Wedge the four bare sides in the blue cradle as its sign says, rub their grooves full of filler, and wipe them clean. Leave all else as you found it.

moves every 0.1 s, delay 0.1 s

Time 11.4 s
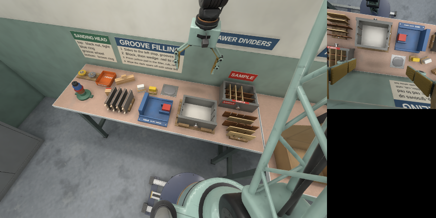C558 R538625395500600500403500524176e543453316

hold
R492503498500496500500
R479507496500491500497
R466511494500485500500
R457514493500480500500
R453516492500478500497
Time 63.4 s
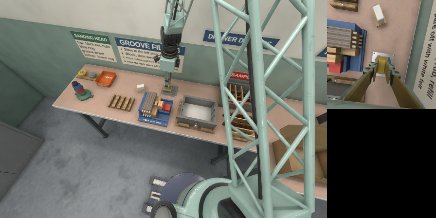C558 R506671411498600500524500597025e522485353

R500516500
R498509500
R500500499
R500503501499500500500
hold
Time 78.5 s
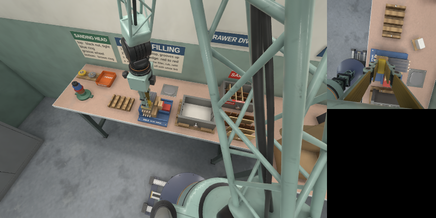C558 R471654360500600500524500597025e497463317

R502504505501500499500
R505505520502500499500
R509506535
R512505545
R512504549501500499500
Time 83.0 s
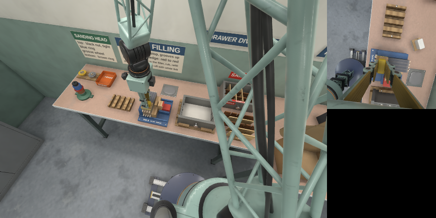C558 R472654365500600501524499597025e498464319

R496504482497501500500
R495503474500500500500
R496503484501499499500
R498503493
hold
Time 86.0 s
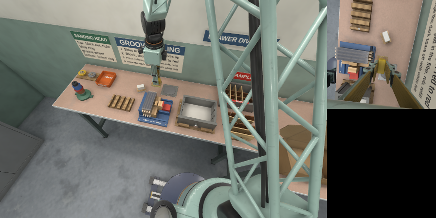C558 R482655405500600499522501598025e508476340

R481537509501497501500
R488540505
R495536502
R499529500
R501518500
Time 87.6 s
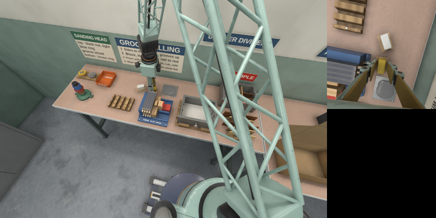C558 R477677408500600500518500598040e500491352

R500483500
R501469498
R502458496
R505454489500500500497
R509458478
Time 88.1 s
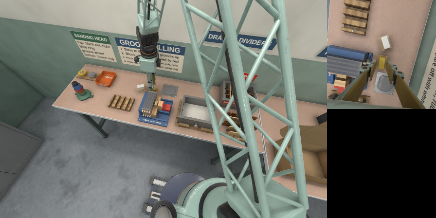C558 R477662406500600501518499598040e504479341

R513470467499500500491
R516483458
R518494454499500499495
R519501453
R519506453498500499495
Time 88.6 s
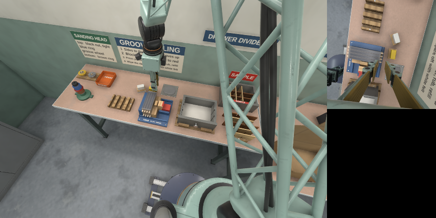C558 R485651386499600502518498598026e510465326

R518512456
R514517466
R507521481
R502520493
R500514498
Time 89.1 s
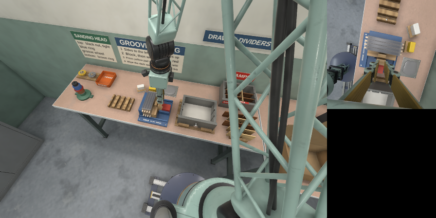C558 R492659368500600502518498598021e509465327

R501508499
R500507500
R500508501
R500511501
R500514500
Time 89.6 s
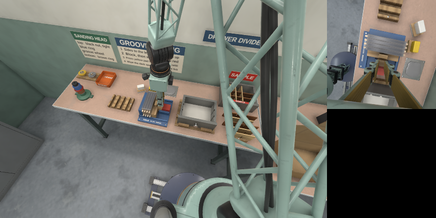C558 R492662368500600500518500598021e509467329

R500517500
R500517500
R500517500
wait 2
R500507500500500500510
R500496501
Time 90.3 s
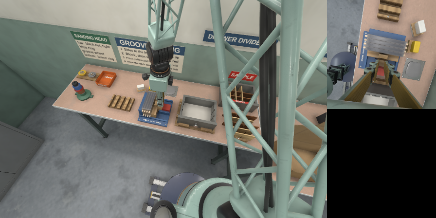C558 R492662368500600500518500598021e509467329

R496482506500499500500
R489471513500496500508
R479478525500493500500
R471494535500490500500
R466501540500488500500
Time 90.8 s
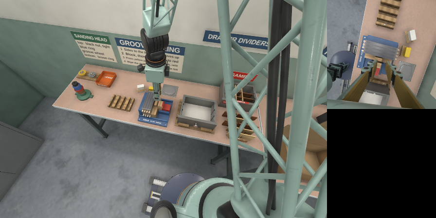C558 R486653376500600500511500599034e509464324

R466500539500488501504
R466499540501489501500
R467501540502489501503
R466501539502488501500
R467503540502489501500
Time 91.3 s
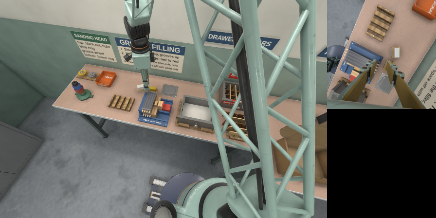C558 R466653400501600499486501599041e498476335

R471514535502490501500
R476526528502492502500
R485530517502495502500
R494525507
R499513501
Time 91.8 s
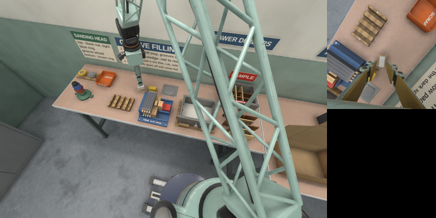C558 R455664413501600499474502597041e490490346

hold
hold
hold
R500509500
R500518500
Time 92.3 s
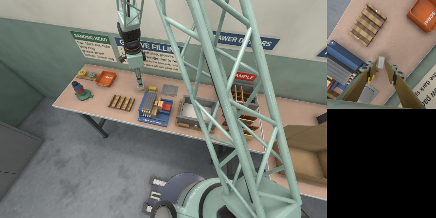C558 R455667413500600500474500597041e490491347

R500524500
R500522500
R500517500
R499511500
hold
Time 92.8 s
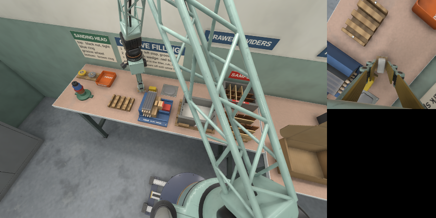C558 R455677412500600500474500597041e488496350

R500501500
hold
R500501500500500500471
hold
hold
hold
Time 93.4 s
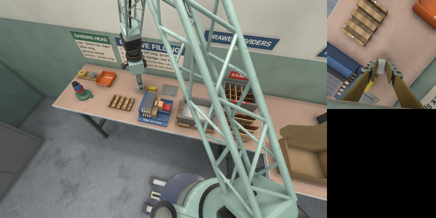C558 R455677412500600500474500597025e488497351

hold
hold
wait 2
R500489500
R501477499
R504463496
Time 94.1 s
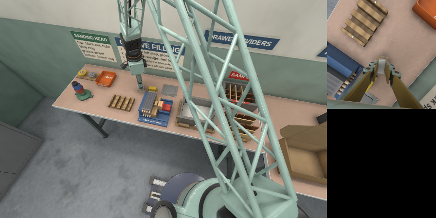C558 R455676412500600500474500597025e488496350

R506457494500501500500
R513458486499507500500
R520464478498513499500
R526473472498518499500
R530480468499521499500
